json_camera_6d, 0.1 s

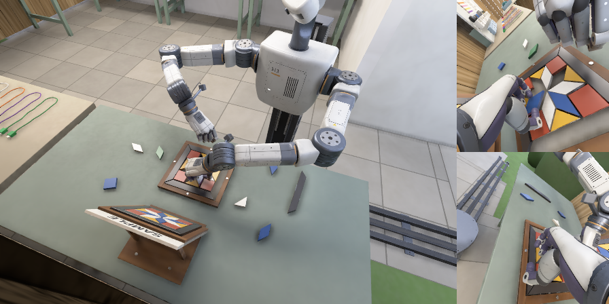R -94 -55 966, -3 63 78, 77 51 -38, 23, tips 16 20 106, 16 73 107, 6 43 74, -10 40 66, -21 40 59. L -111 96 887, -2 62 78, 94 27 -20, 15, tips 17 -25 107, 17 -66 108, 7 -45 63, -10 -43 56, -22 -42 51. Base. Camera 786, 3 -63 -78
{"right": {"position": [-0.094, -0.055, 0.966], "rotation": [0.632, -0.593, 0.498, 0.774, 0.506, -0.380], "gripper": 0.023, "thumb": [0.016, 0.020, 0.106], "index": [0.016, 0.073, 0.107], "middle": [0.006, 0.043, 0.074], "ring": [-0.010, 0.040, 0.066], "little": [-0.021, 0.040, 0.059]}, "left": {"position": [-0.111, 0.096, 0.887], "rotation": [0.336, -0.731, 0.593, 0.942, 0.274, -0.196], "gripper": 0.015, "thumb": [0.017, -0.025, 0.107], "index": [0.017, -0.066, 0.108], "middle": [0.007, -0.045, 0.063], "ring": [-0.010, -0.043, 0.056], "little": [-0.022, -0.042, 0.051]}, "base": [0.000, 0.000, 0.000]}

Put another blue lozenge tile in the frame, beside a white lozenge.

{"right": {"position": [-0.094, -0.055, 0.967], "rotation": [0.632, -0.593, 0.498, 0.774, 0.506, -0.380], "gripper": 0.023, "thumb": [0.016, 0.020, 0.106], "index": [0.016, 0.074, 0.107], "middle": [0.006, 0.044, 0.074], "ring": [-0.010, 0.040, 0.066], "little": [-0.021, 0.040, 0.059]}, "left": {"position": [-0.111, 0.099, 0.894], "rotation": [0.329, -0.744, 0.582, 0.944, 0.263, -0.197], "gripper": 0.000, "thumb": [0.017, -0.031, 0.105], "index": [0.019, -0.058, 0.105], "middle": [0.007, -0.045, 0.063], "ring": [-0.010, -0.044, 0.055], "little": [-0.022, -0.042, 0.051]}, "base": [0.000, 0.000, 0.000]}
